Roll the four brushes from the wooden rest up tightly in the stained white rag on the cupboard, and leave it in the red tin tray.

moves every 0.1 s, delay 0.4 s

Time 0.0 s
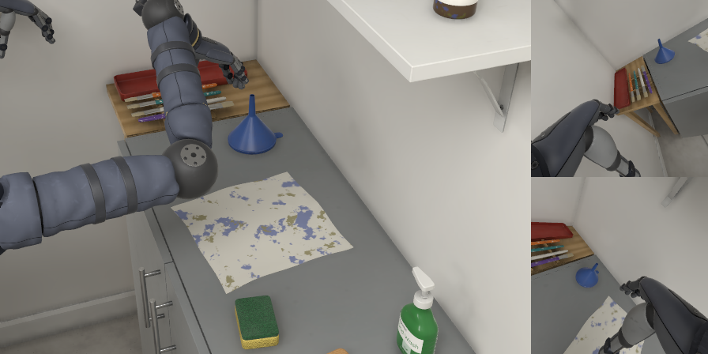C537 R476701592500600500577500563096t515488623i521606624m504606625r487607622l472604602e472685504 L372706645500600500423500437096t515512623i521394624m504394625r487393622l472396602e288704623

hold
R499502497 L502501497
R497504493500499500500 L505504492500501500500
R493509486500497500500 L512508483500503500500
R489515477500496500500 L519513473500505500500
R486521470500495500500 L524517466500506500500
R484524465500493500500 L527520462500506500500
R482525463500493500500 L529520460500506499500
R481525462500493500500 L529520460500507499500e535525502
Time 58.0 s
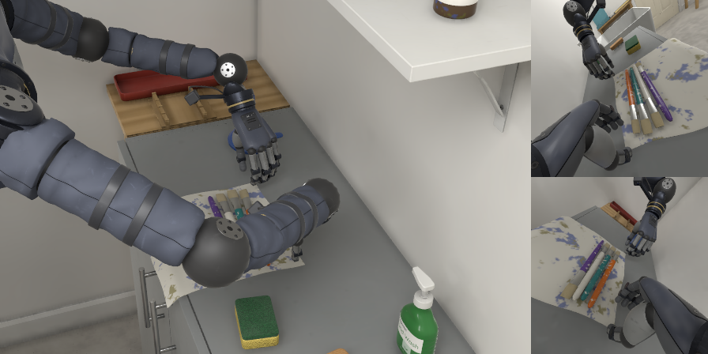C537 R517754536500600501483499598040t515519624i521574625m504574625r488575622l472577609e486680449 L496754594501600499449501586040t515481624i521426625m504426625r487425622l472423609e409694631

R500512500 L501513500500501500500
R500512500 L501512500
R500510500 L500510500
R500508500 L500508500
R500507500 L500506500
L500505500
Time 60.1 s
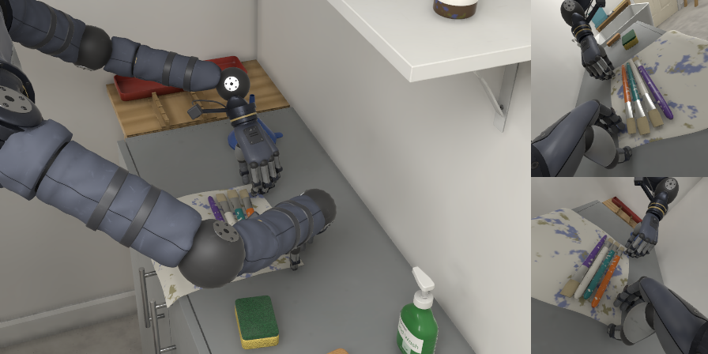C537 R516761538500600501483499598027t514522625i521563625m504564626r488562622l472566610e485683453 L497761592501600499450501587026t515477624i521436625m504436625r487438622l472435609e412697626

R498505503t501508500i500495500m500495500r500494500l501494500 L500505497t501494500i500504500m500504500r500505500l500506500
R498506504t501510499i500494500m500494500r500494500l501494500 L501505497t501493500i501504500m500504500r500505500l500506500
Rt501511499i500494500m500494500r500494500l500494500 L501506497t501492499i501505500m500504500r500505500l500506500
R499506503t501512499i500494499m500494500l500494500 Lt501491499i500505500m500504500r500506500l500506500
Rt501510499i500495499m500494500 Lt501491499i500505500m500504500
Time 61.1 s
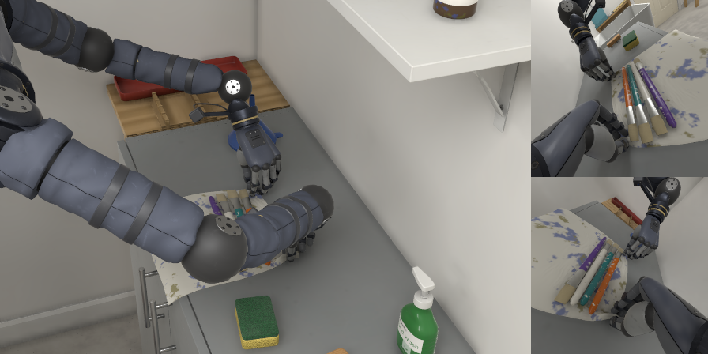C537 R515761541500600501483499598001t515533626i521549625m504549626r488548622l472549610e485683455 L498761589501600499450502587002t515465624i521449626m504448625r487452622l472451610e413698625

Rt505536483i498482492m501489495 Lt502478492i498512495m500506497
Lt504467485i498519492m501509495
Lt505464483i498520491m501510495
Ri497482491
hold
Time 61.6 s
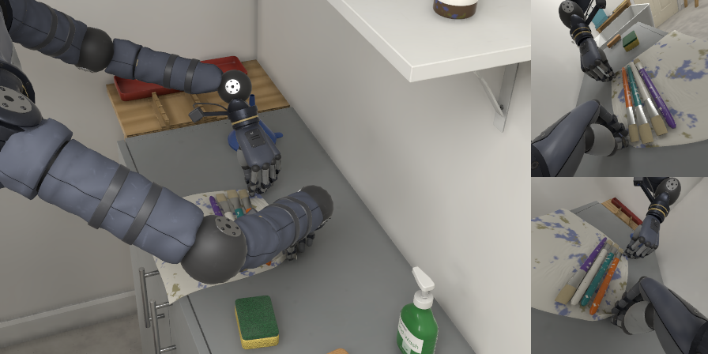C537 R515761541500600501483499598000t514538625i520549625m503548625r488548622l472549610e485684455 L498761589501600499450501587000t514463625i521450626m504451626r487453622l472451609e412698625

R499504499500500499500 L500505502500500499500
R498501498501500496500 L498502501501500497500
R496498497502500494500 L495498501502500493500
R494493496503500491500 L492493500503500490500
R493489496504500489500 L491490499504500489500
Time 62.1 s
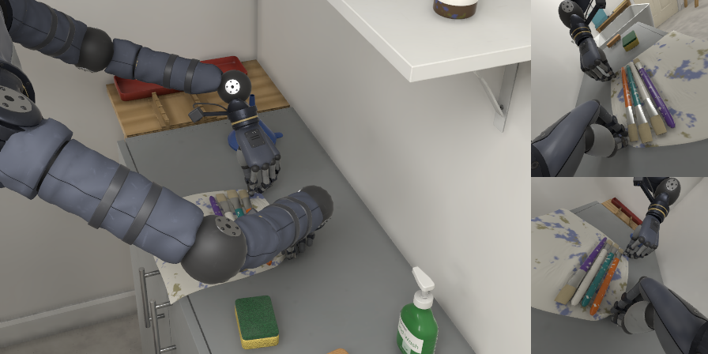C537 R515761541501600502483498598000t515539625i522549625m502546625r488547622l472549610e485684454 L498761589502600499450502587000t514463625i521450625m503453625r487453622l472451609e412698626

R493489496503500490500 L492490499503500491500t506467484
R495493497502500493500 L494493499502500493500
R498497499 L498497500
hold
hold
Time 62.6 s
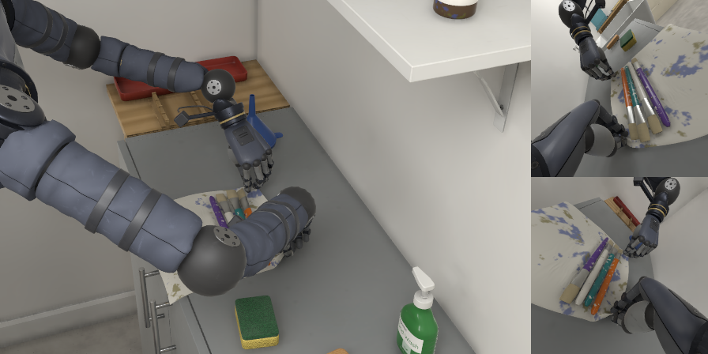C537 R513757539517598507482496598000t515540625i522549625m502546626r488547622l472549610e484681445 L495758589517598505450504587000t513460625i521451625m502452626r487453622l472451609e403698631

hold
R500500499
hold
hold
hold
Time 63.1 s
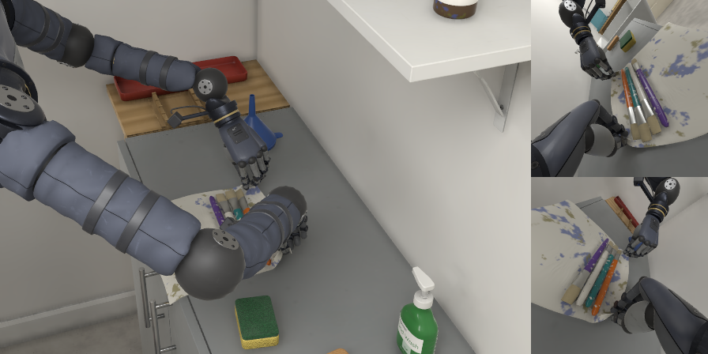C537 R513757539520598508482496598000t515540625i522549625m502546626r488547622l472549610e484680444 L494757589520598506451505587000t513460625i521451625m502452626r487453622l472451609e401698632

R497499499501500496500 L497498499501500496500
R494496497503500492500 L493496498503500492500
R488493496505500487500 L488494497505500487500
R483491495506500482500e479515475 L485491496506499482500
R482490495507500479500e468527473 L483490494507500479500
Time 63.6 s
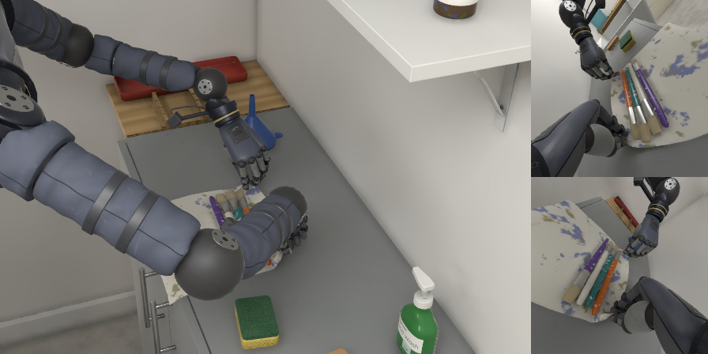C537 R513757539522597509482495598000t515540625i522549625m502546626r488547622l472549610e484680443 L494756589522597506451506587000t513460625i521451625m502452626r487453622l472451609e400698632

R484490495507500479500e462532475 L483490493507500479500
R485492495507500480500 L484493494506500481500
R486495494506500482500 L484496495506500483500
R485498495505500484500 L484498495506500484500
R484500495505500485500 L484499494505500485500
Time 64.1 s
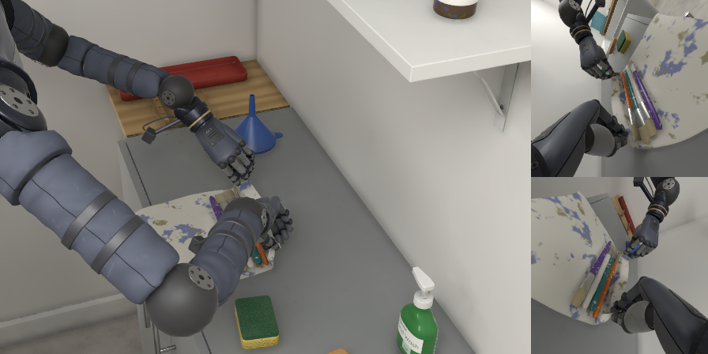C537 R506751537550584520479489597000t515541624i522550625m502546626r488547622l472549610e471689430 L488751587552584518453510588000t513460625i521451625m502452625r487453622l472451609e383701634

R484502494504500486500 L484501495504500486500
R485503495504500487500 L485504495504500488500
R486505496503500489500 L486506495504500490500
R487507496503500491500 L487507496503500492500
R489508495502500494500 L488508497502500495500
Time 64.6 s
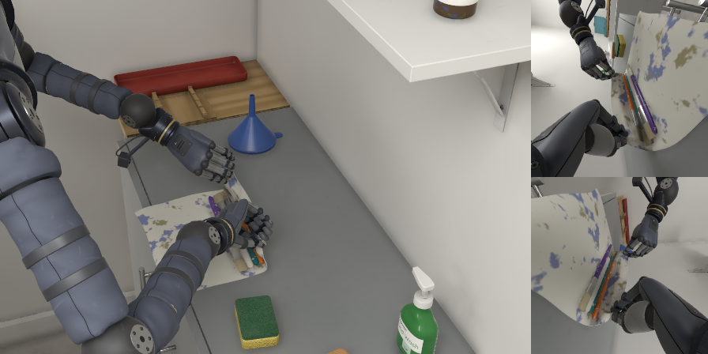C537 R498749534572564528476485596000t515541624i522550626m502546626r488547622l472549610e450703423 L480749584573563525456515589000t513460624i521451625m502451626r487453622l472451609e365707627

R490509496 L490508497
R491507497 L492508497
R493506497 L493507498
R496504499 L495504498
hold
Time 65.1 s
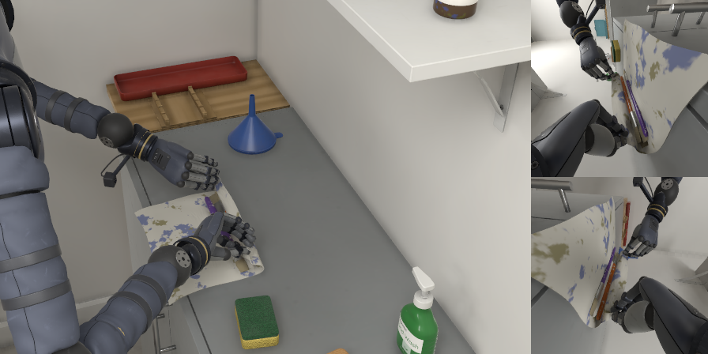C537 R492753531579552531473484595000t515541624i522550626m502546626r488547622l472549610e433710422 L474752582580553528458516590000t513460624i521451625m502451626r487453622l472451609e355711620

R500500500 L500500500
hold
hold
R499500500t503522489i497487494m502498497r499504500l499504500 Lt505477489i499511495m502504497r500496500l499496500
Rt501503497i499504500m501509500r499509500l499511500 L499500500t503496497i500495501m501492500r500489501l499489501
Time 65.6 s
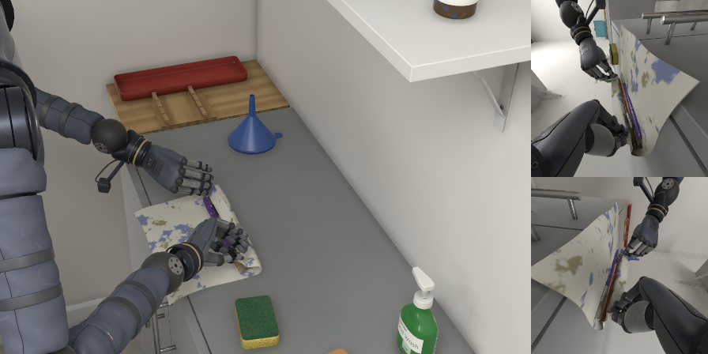C537 R490754530579552531473484595000t515541624i522550626m502546626r488547622l472549610e430710422 L472754581580553528458515590000t513460624i521451625m502451626r487453622l472451609e353711618

R498500500t500488500i499514500m501518501r500517500l499516500 L498500499t502511499i499485500m501486500r500486500l500483500
R498501499t501483501i500514500m501517500r500513500l501515500 Lt502514501i499484500m501488500r500485500
Rt500483501i500515499m501514499r501508499 L499501499t502516502i498486499m501488500l501493499
R499500500t500493501i500506500m501505500r500505500l501505499 L499501500t500507501i500493500m501494500l501495499
R499500500m500501500 L498501500i500498500m500497500
R498500500i500498500 L498500500t500499500l500497500
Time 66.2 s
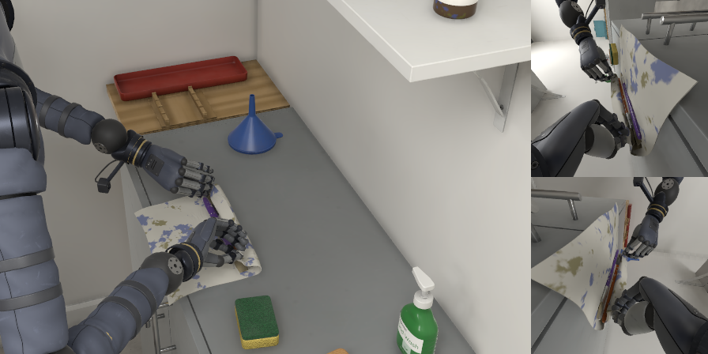C537 R490754530579553531474484595006t515538623i521558626m503559626r487559622l471561610e430711422 L471754581580553528458515590006t515463623i521443626m503442625r487441622l471438610e352711618

R496499499499500503500t500501500r500501500l500501500 L497498499499500502500t500499500i500501500
R494497498498500506500 L494497498498500506500
R492495497497500509500 L491496497497500509500
R489495496496500512500 L489494496496500512500
R488494495495500515500 L487493495495500515500
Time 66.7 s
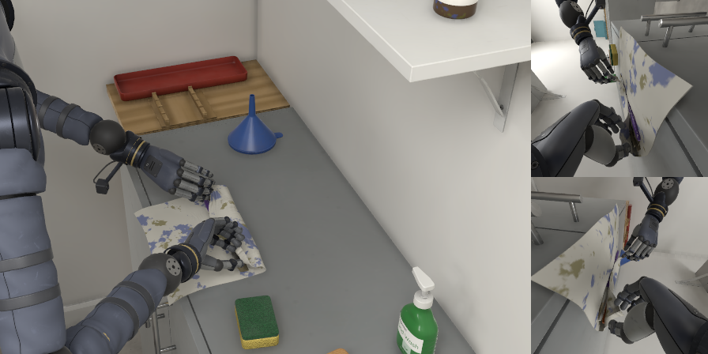C537 R489755530579553531474484595025t515527625i521567626m504567625r487567622l473568609e430710421 L470755581580553528458515590025t515473625i521433625m504434625r487434622l472431609e352711618

R487492496494500517500 L487492496494500517500
R488491496493500520500 L488492496493500520500
R488491496492500523500 L489491497493500523500
R489491496492500524500 L489491497492500524500
R490492496492500524500 L489491496492500523500
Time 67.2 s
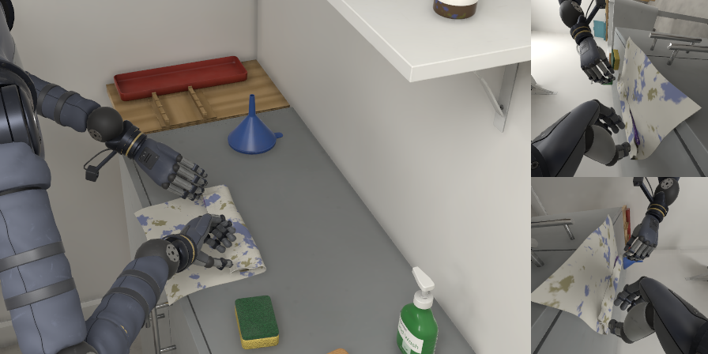C537 R483752528566571526477487596024t515527624i521566625m504566625r487567622l473569609e444701417 L464752578567571523455513588024t515473625i521434625m504434625r487434622l472431609e354705627

R491493497494500519500 L492493497494500518500
R494495498496500513500 L494495498496500512500
R496498499 L497498499498500507500
R499499500500500502500
L500500500
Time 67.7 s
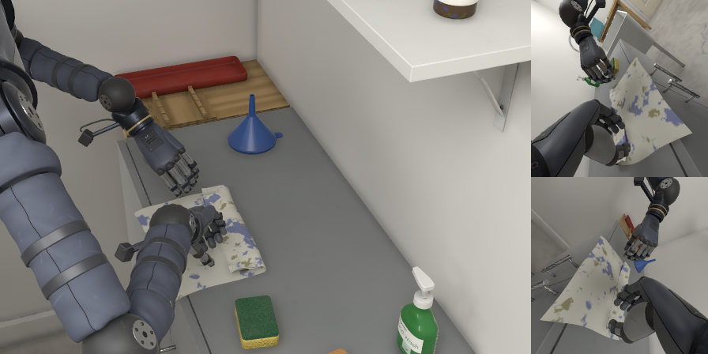C537 R476749525532594512481493598024t515527624i521566625m504566625r487567622l473569609e460690418 L457749575533594511451507587024t515473625i521434625m504434625r487434622l472431609e366699636

hold
Rt500497500i500503500m500503500r500503500l500503500 Lt500503500i500497500m500497500r500496500l500497500
R498501500501503500500t500489500i500511500m500511500r500510500l500510500 L498501499499497499500t500511500i500489500m500489500r501490500l500490500
R495502500503508500500t500490500r500510500 L495502497497492498500r500490500l500490500
R488504499505516501500l500507500 L491504494495484497500r500492500e472512484
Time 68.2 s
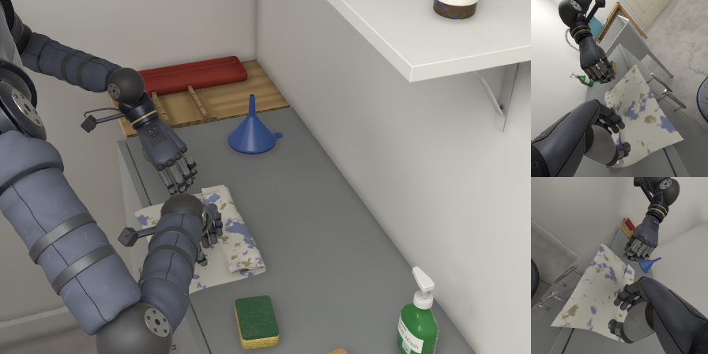C537 R474748524524596510482494598024t515527624i521566625m504566625r487567622l473569609e462689418 L455748575525597508451505587024t515473625i521434625m504434625r487434622l472431609e368699636

R483507499507523501500l500503500 L486507491494477496500
R479509498509529500500 L483508489493471495500r500499500
R477509498511532500500 L482508488492468494500
R477509498511533500500 L481509488491467493500e435521418
R478509497510534500500 L481510488491467493500
